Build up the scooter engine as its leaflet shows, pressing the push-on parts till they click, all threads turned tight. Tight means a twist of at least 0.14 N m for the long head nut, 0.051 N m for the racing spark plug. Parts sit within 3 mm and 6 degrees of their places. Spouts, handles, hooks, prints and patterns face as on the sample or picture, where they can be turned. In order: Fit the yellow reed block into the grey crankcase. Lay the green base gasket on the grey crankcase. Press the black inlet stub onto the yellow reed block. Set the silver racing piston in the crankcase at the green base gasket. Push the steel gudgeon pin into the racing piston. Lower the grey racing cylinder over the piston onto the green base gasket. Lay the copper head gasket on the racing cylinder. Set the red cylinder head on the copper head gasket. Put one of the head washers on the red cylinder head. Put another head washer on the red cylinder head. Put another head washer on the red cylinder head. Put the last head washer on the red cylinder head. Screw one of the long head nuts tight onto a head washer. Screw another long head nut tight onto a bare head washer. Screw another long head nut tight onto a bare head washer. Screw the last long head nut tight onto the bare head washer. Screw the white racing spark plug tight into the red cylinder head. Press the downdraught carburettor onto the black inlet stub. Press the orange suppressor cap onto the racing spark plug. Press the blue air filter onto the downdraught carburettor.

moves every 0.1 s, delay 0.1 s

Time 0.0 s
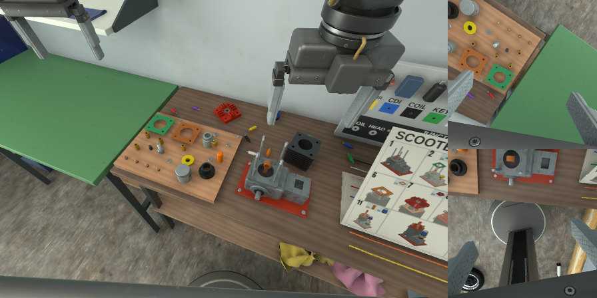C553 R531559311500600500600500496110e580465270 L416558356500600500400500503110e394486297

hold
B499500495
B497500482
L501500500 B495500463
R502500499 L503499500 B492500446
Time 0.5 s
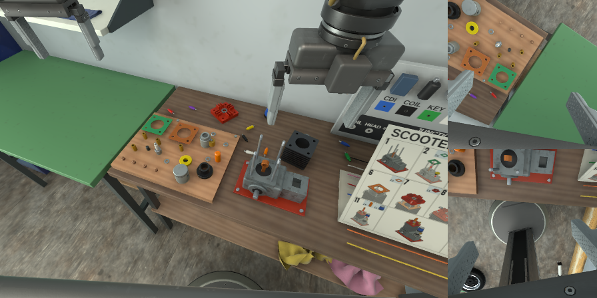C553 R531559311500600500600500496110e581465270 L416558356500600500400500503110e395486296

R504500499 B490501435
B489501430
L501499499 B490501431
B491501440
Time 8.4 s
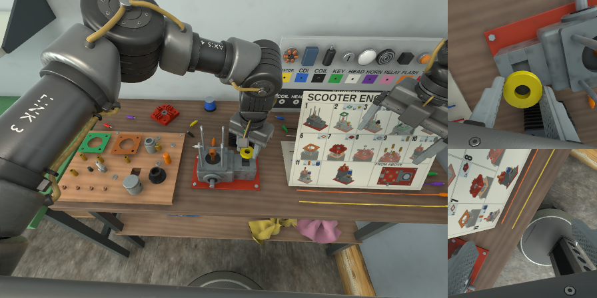C553 R586589324500600500563500422110e628501282 L515632347500600500415500553042e462537329

hold
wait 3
L500500500
L500501500
L500504499
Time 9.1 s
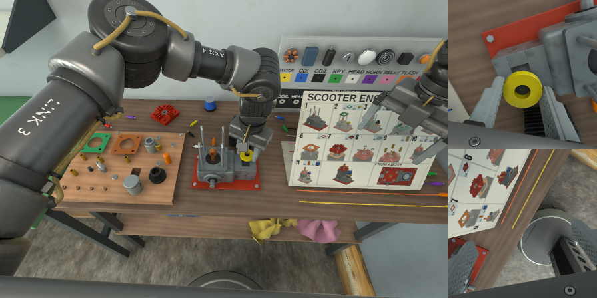C553 R586589324500600500563500422110e628501282 L515633347500600500415500553042e462538329

L499506499
L499507500
L500507500
L500508500
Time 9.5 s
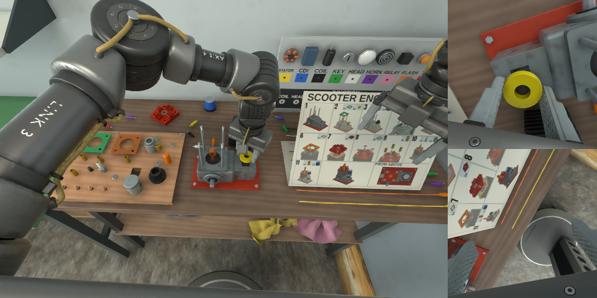C553 R586589324500600500563500422110e628501282 L515635347500600500415500553042e462540330

L500509500
L500511500
L500511500
L500510499e500511501
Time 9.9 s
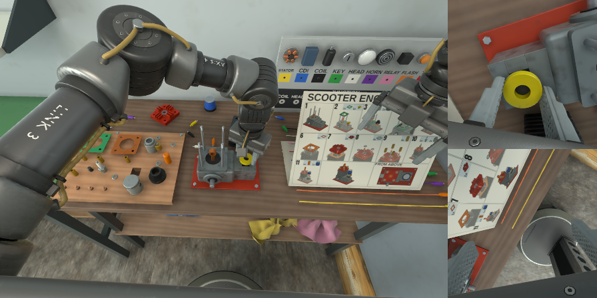C553 R586589324500600500563500422110e628501282 L515640347500600500415500553042e462543330

L500507500e498510502
hold
hold
hold
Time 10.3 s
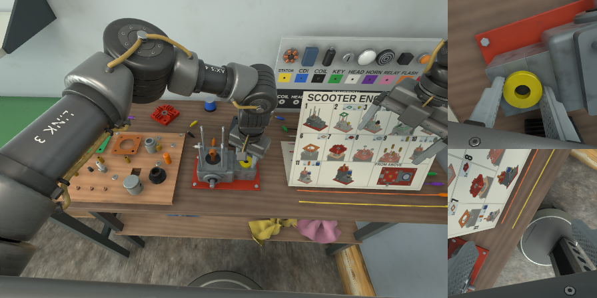C553 R586589324500600500563500422110e628501282 L515642347500600500415500553042e462546330

hold
L499501500500500500511
hold
hold
hold
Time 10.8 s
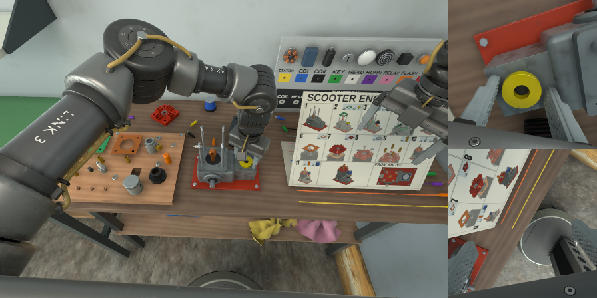C553 R586589324500600500563500422110e628501282 L515642347500600500415500553053e462546330

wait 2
L500488499500501500500
L500474499500503500500
L498458501500505500500
L496450500500507500500
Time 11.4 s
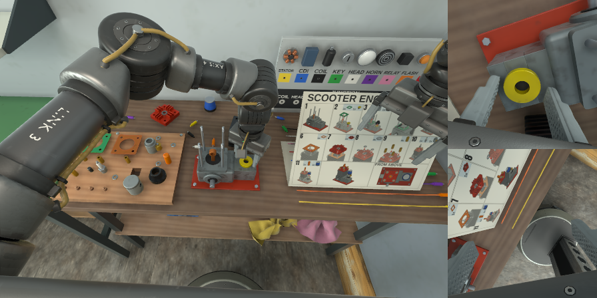C553 R586589324500600500563500422110e628501282 L515636347500600500416500555053e460540330

L492447501500508500500e488460496
L488449502500509500500e486461495
L484454503500509500500e483465495
L480458504500508500540e481468495
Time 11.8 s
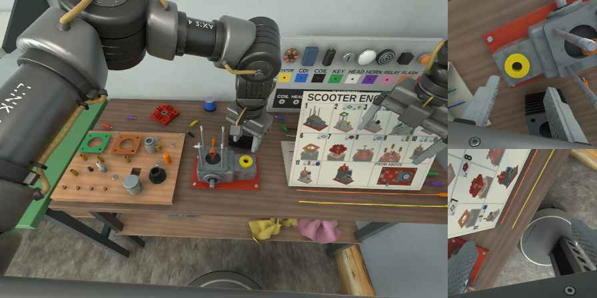C553 R586589324500600500563500422110e628501282 L511614348500600501423500564053e454524328

L475464505499508500540e479465492
L471469506499508500540e476466491
L466476506500509501528
L462481507500509501500
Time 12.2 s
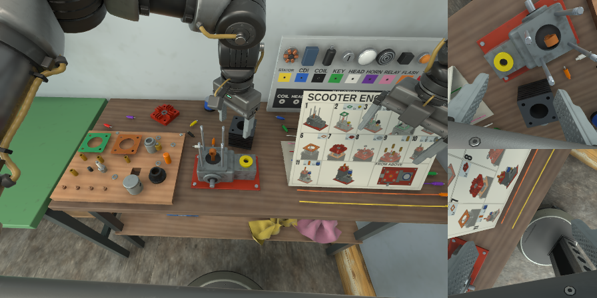C553 R586588324500600500563500422110e628501282 L501600350500600500431500573092e444511325

L456488508500508500500
L451494510500508500500
L447500511500508500500
L445505511499508500500e458498496
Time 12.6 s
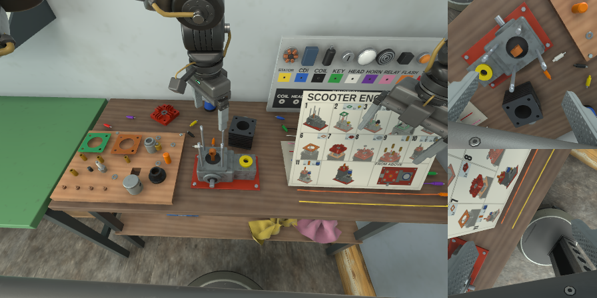C553 R586588324500600500563500422110e628501282 L482596353500600501441499581098e427508324

L445511510499508500500e458503497
L445514510500509501500e458510498
L446518511500509500500e459514498
L446521511500508500500
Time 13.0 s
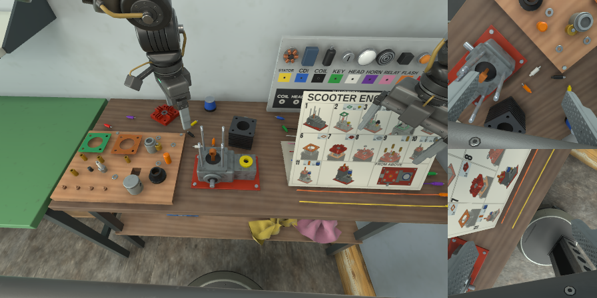C553 R586589324500600500563500422110e628501282 L460600357500600500451500587098e410511323

L447522510500508500500
L448523510500508501500
L448524510501508501500
L449524510501508500500
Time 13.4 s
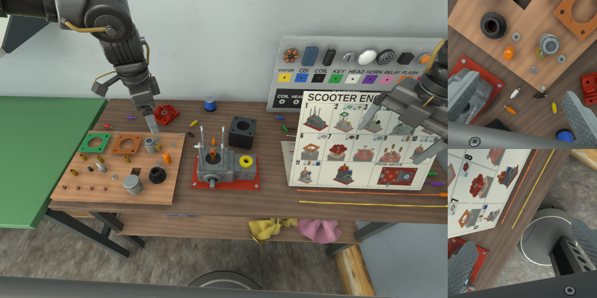C553 R586589324500600500563500422110e628501282 L439610361500600500461500592098e396518321

L448524510500508500500e467525493
L447524510500509500500
L448524510500509500500e474525493
L449524510501508500500e477524493
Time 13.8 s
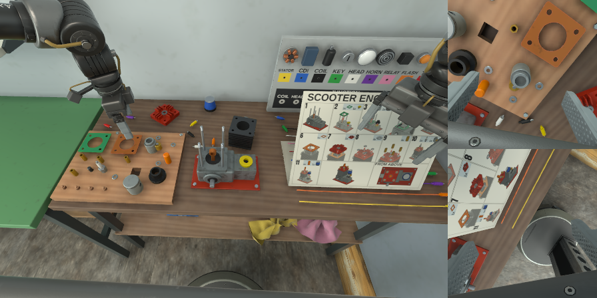C553 R586589324500600500563500422110e629501282 L417620365500600500473500596098e384527318

L449524510501508501500e481523494
L449524511501508501500e484524495
L449525510500509500500e488525497
L449525510500509500500e491526498
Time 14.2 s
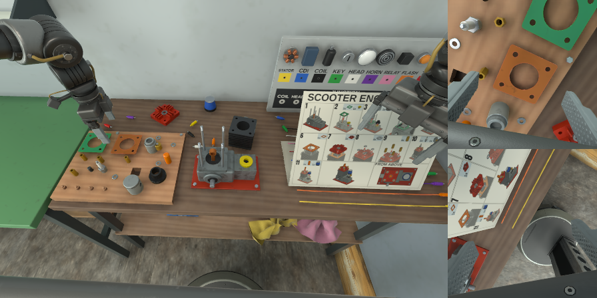C553 R586589324500600501563500422110e628501282 L396630369500600500484500599098e377537316

L453527509500508501500e495526500
L458529508501508501500e497527501
L473526505501508500500e501524501
L486522503501508500500
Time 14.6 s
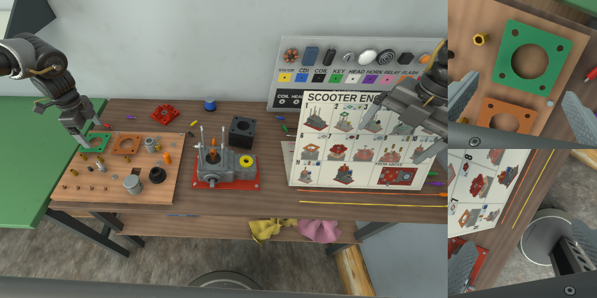C553 R586589324500600500563500422110e628501282 L378641372500600500496500600098e376548316

L496513502
L499504501500502501500
hold
hold
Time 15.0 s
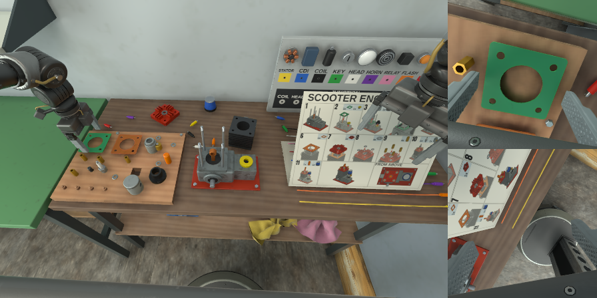C553 R586589324500600500563500422110e628501282 L376646373500600500502500600098e377550317

hold
L502506500
L504512500
L504515499
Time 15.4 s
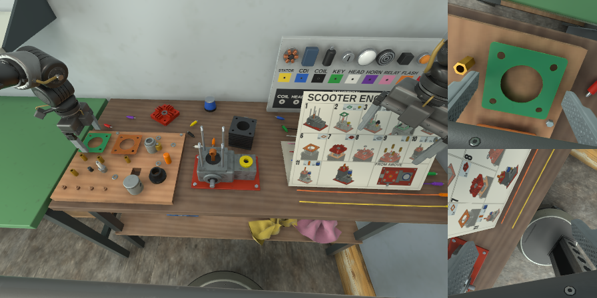C553 R586589324500600500563500422110e628501282 L376647373500600500502500600098e378552317

L502512500
L500507500
hold
hold
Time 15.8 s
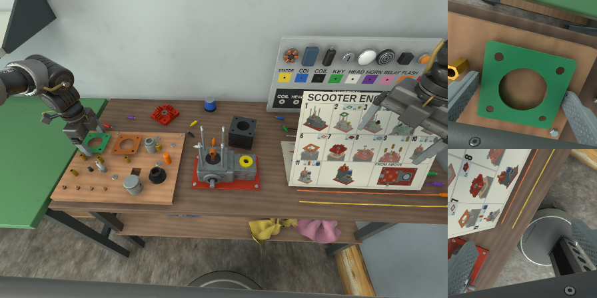C553 R586589324500600500563500422110e628501282 L377651373500600500502500600098e378554317

L500500500500500500493
L500500500
hold
hold
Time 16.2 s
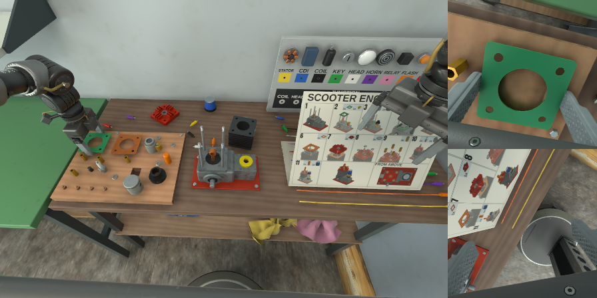C553 R586589324500600500563500422110e628501282 L377651373500600500502500600091e378554317

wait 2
L504488499
L511476497
L526469494
L540470490
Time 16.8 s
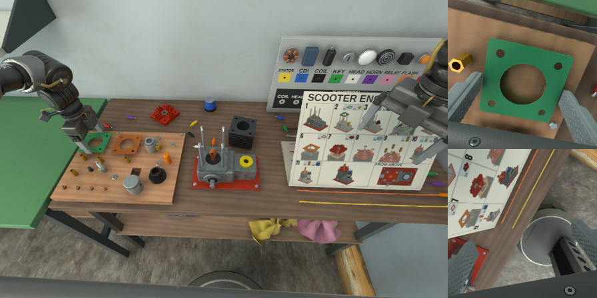C553 R586589324500600500563500422110e629501282 L380645372500600500502500600091e376549316

L550472488e499479498
L554474487e505481502
L555476487e511483506
L555477487e513484507
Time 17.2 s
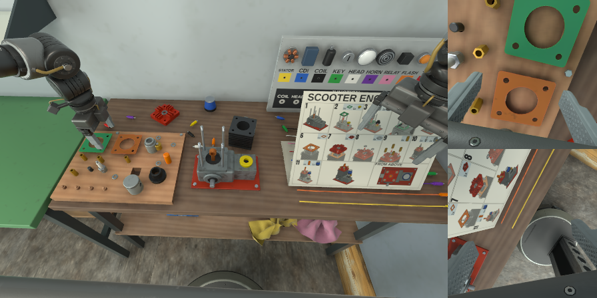C553 R586589324500600500563500422110e628501282 L400634368499600500502500600091e377541316

L555477487e519478509
L554477487e522478510
L554476487e525480511
L554476487e529478511
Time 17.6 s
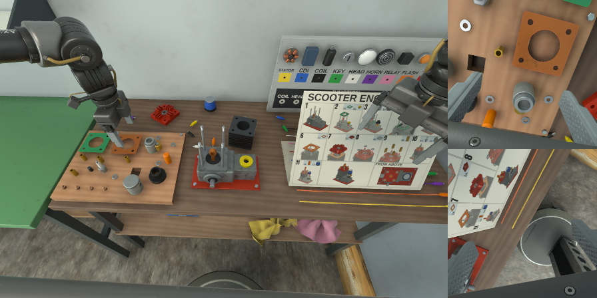C553 R586589324500600500563500422110e628501282 L422624363499600500502500600091e386533320

L554477487e532476510
L554477487e534479510
L555477487e536478508
L554476487e539475506
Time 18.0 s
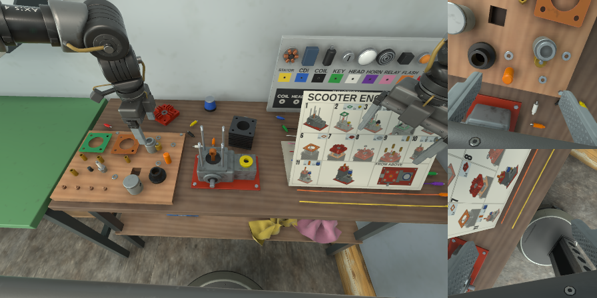C553 R586589324500600500563500422110e628501282 L444615358499600500502500600091e400523324

L554476487e541477505
L555476487e541481504
L555478487
L555482487
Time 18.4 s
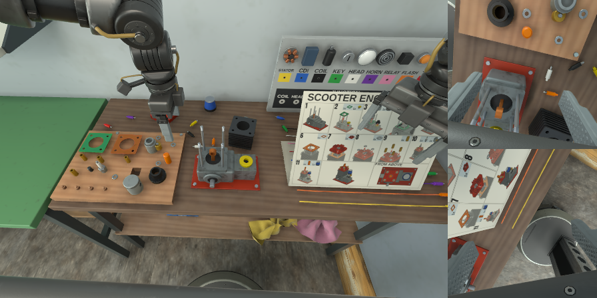C553 R586589324500600500563500422110e628501282 L466605353499600500502500600091e417515326

L550491488
L544501489
L529511493
L514517497
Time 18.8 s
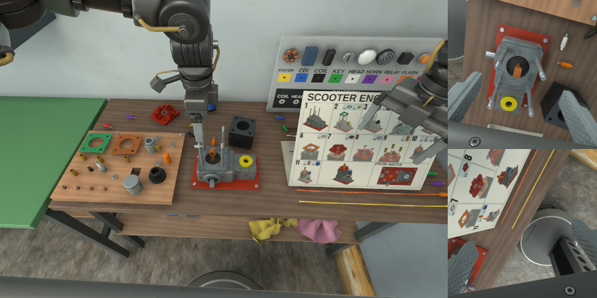C553 R586589324500600500563500422110e628501282 L486603348499600500502500600091e432516328

L504513499
hold
hold
hold
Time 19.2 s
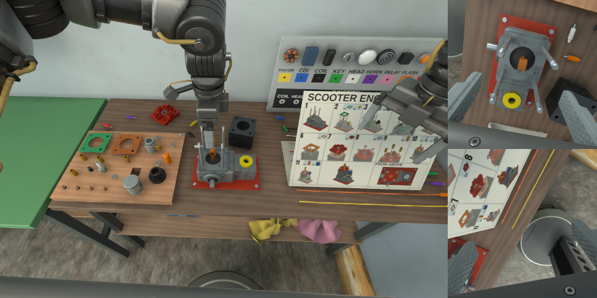C553 R586588324500600500563500422110e629501282 L488607348500600500502500600091e433518329

L500500500
L496496501500500500512
L490488503
L477487505e479489495
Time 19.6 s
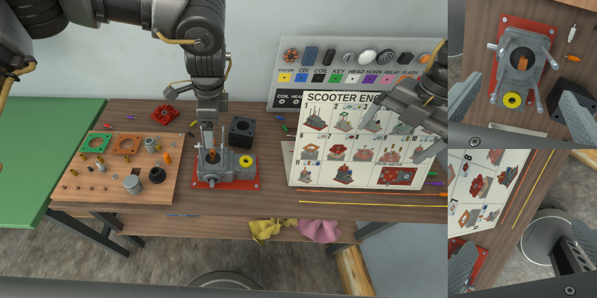C553 R586589324500600500563500422110e628501282 L487606348500600500502500600091e431517328

L462495509e467492495
L451506511
L447514513
L446519513
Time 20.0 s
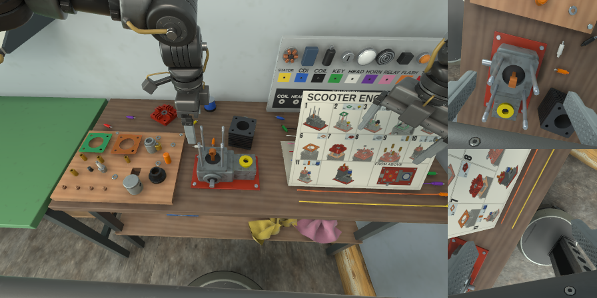C553 R586589324500600501563500422110e628501282 L471605352500600500502500600103e416517327

L446519513
L447519512
L447519512e462511491
L447519512e466510490
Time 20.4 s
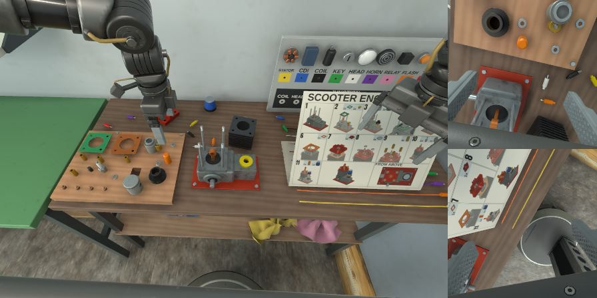C553 R586589324500600500563500422110e628501282 L449613356500600500502500600103e400522324

L447518513e468511490
L447519513e470513490
L447519513e473512490
L446520512
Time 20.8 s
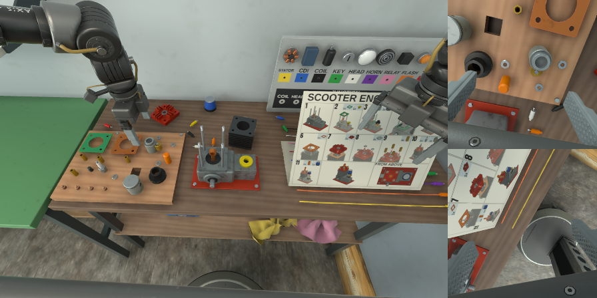C553 R586589324500600500563500422110e628501282 L428621361500600500502500600103e388527320

L446519513e474520490
L446519513
L447519512
L447519513501500500500e484520493
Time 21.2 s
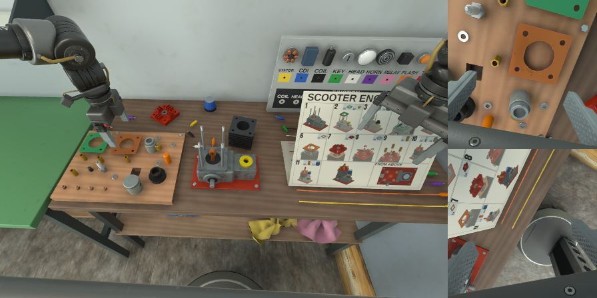C553 R586589324500600500563500422110e628501282 L406629366500600499502501600103e379535317

L448519512e486522494
L449522512
L454524511e498524501
L464525509e501523503
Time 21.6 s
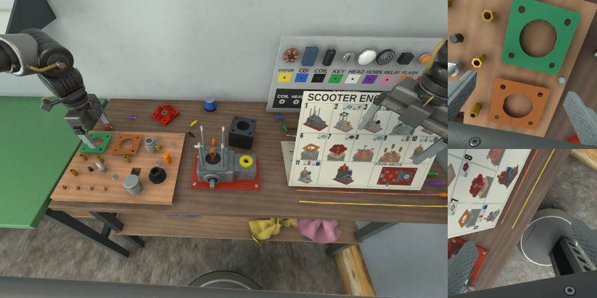C553 R586589324500600500563500422110e629501282 L385637371500600500502500600103e376544316

L478523505e504520502
L491516503
L498507501
hold
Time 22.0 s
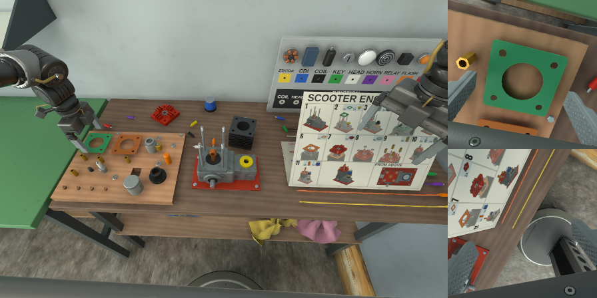C553 R586589324500600500563500422110e629501282 L377646373500600500502500600103e377550316

hold
L500500500
L500501500
L502507500500501500500
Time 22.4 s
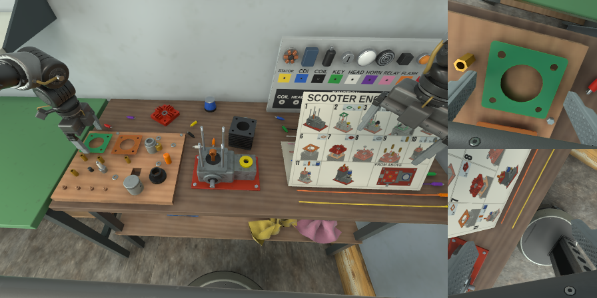C553 R586589324500600500563500422110e628501282 L377646373500600500502500600103e377550316

L503512500
L503514500500501500500
L501511500
L500507499
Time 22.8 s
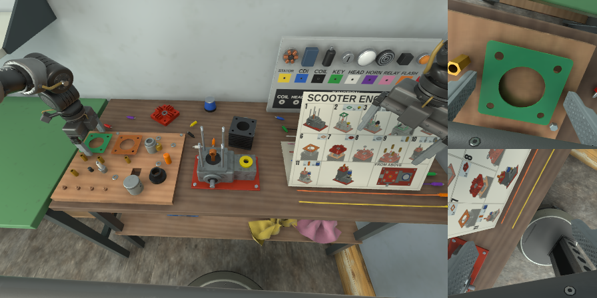C553 R586589324500600500563500422110e628501282 L377651373500600500503500600103e378553317

hold
hold
L501499500500500500487
hold
hold
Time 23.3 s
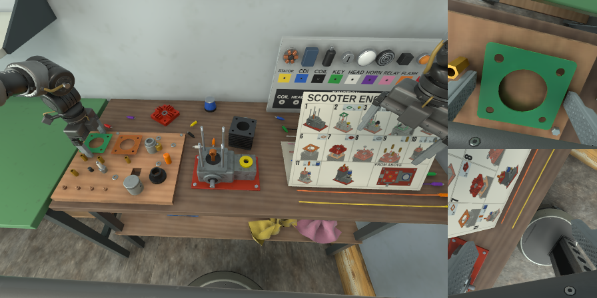C553 R586589324500600500563500422110e628501282 L377652373500600500503500600103e378554317

hold
L500500500
hold
L500500500500500500497
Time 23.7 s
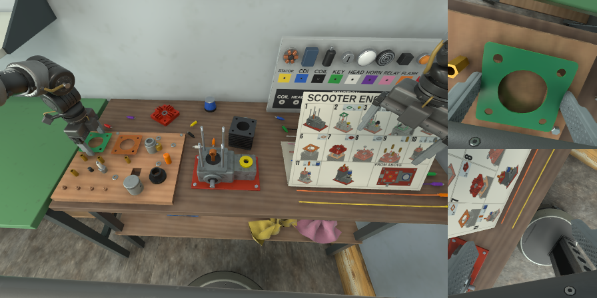C553 R586589324500600500563500422110e628501282 L378652373500600500503500600090e378554317

L500500500500500500496
hold
L500500500500500500503
hold
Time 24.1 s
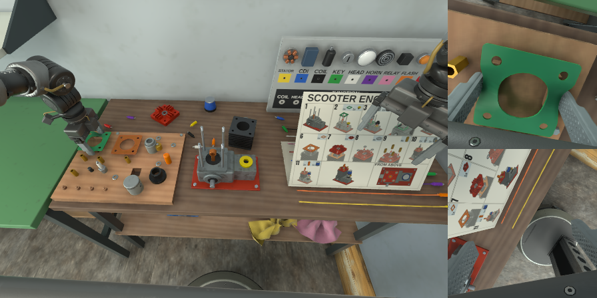C553 R586589324500600500563500422110e628501282 L378652373500600500503500600086e378554317

hold
hold
L500500500500500500497
hold
L500500500500500500496
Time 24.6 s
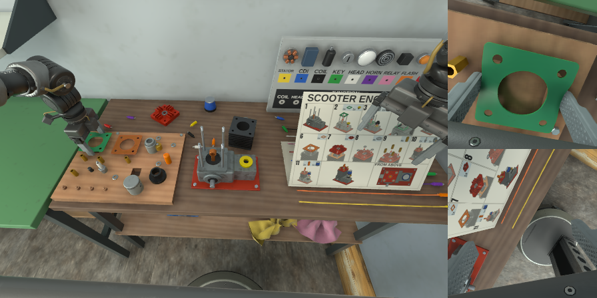C553 R586589324500600500563500422110e628501282 L378652373500600500503500600090e378554317

L500499500500500500508
hold
hold
hold
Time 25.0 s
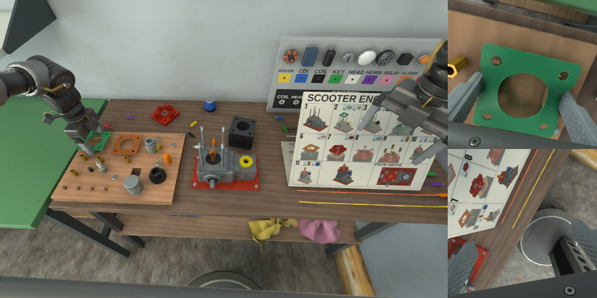C553 R586589324500600500563500422110e628501282 L378651373500600500503500600088e378554317

L503489500
L510478500500499500500
L526471501500498500500
L542472502500498500500
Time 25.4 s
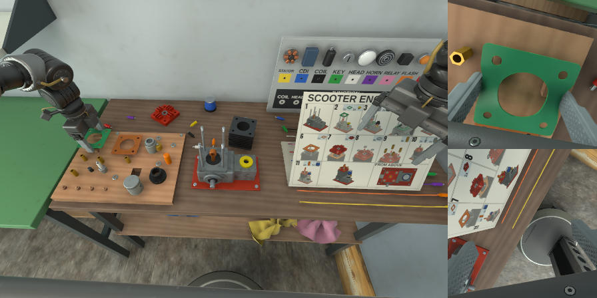C553 R586589324500600500563500422110e629501282 L382645373500600500502500600088e378549317

L552474504500498500500
L555477504500498500500
L555480503500497500500e522485512
L556479504500497500500e527486514
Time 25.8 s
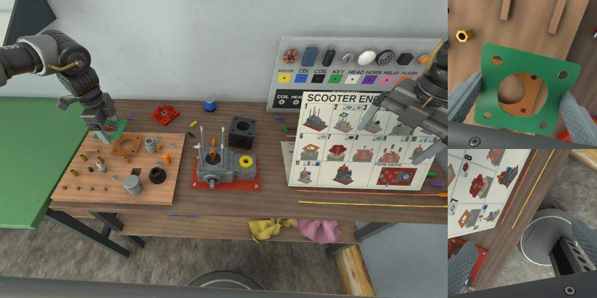C553 R586589324500600500563500422110e628501282 L403635375500600501499499600088e384543321

L556479503e529488514
L557479504500498499500e532486514
L555480503499497499500e535483513
L556479504e539484513
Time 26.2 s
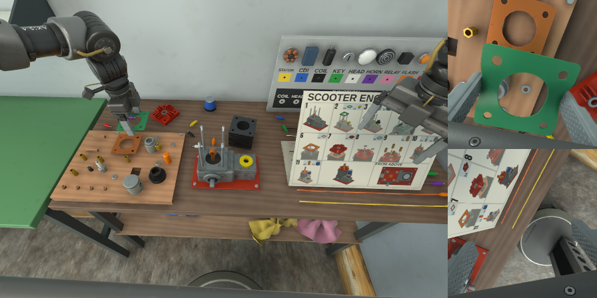C553 R586589324500600500563500422110e628501282 L426626377500600501495499600088e397537326

L555480503500497500500e541483511
L556479504500497500500e544482509
L555480503500497500500e546485508
L555479503500498500500e546488506
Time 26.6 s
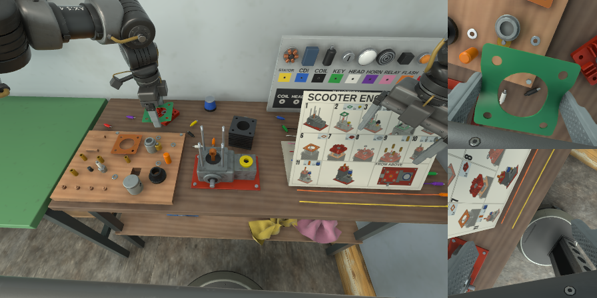C553 R586588324500600500563500422110e628501282 L449618378500600500491500600088e414530331

L555480503500498500500e549484502
L555479504500498499500
L552481504500497500500
L549482503500497500500
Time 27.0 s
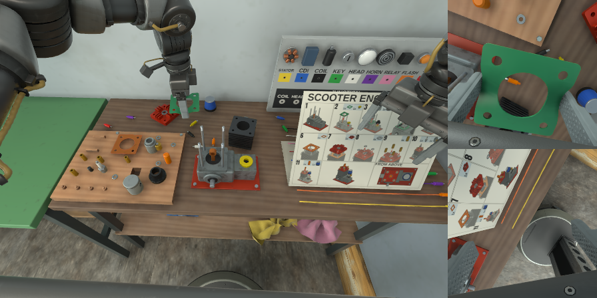C553 R586589324500600500563500422110e628501282 L471609380500600500487500599088e434526331

L540486502500498500500
L526490502500498500500
L512495501
hold
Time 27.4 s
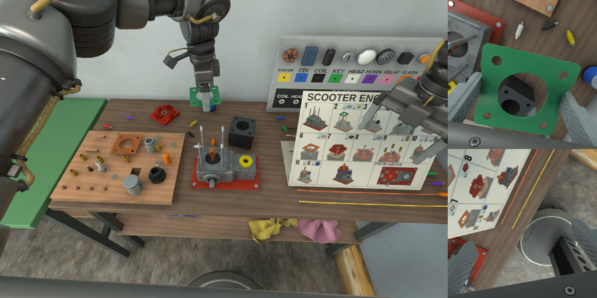C553 R586589324500600500563500422110e628501282 L483605381500600500485500599088e448525330

L499500500
hold
hold
L502500488501502500500e487489499
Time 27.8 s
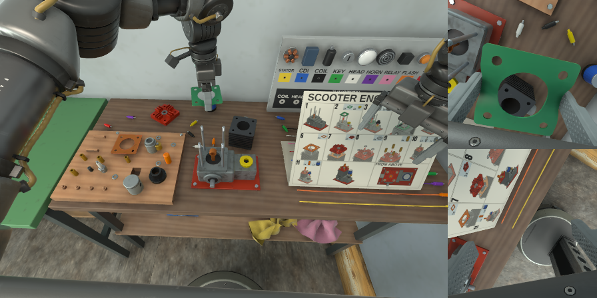C553 R586589324500600500563500422110e628501282 L483605381500600500485500599088e449525330

L504500473501505500500e475482498
L505499457501506500500e469482498
L506498447500506500500e470487498
L507499443500506500500e475491498
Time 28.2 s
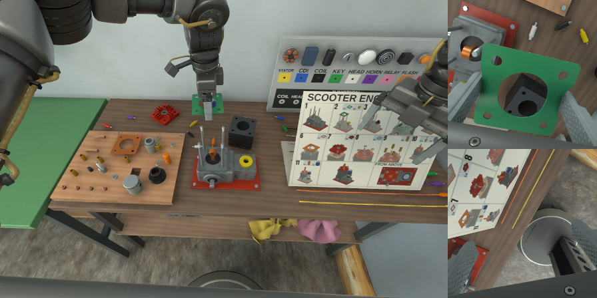C553 R586589324500600500563500422110e629501282 L485605366500600502492498600088e438519329

L508502446499506500500e483493498
L507506458499506500500e490499500
L504508473499506500500
L501507487
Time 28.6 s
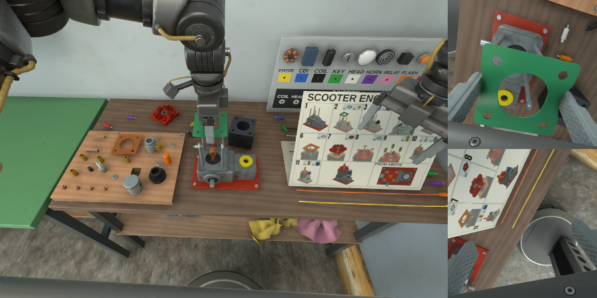C553 R586589324500600500563500422110e628501282 L488607349500600502501498600088e433518329

hold
L500501500
hold
hold
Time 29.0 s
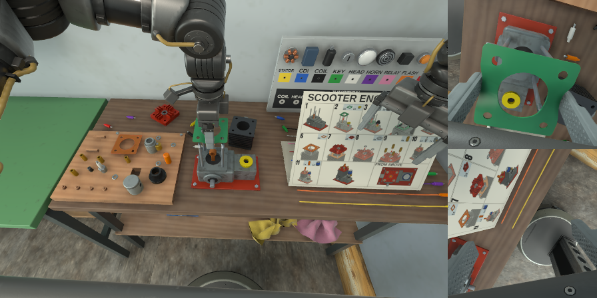C553 R586589324500600500563500422110e628501282 L488608348500600501501499600088e433519329

hold
L500501500
L500504500
L500506500
L500507500
